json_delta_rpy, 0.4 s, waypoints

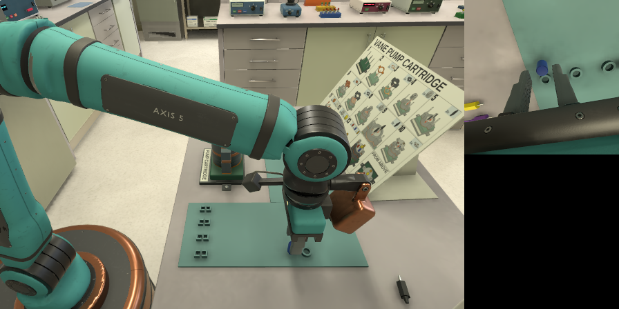R 718 -103 47, 0 0 -100, 0 100 0, 30. Camera 609 -406 496, -1 78 -63, 100 0 -1

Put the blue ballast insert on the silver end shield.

{"arm": {"position": {"x": 0.0, "y": 0.7, "z": -21.5}}}
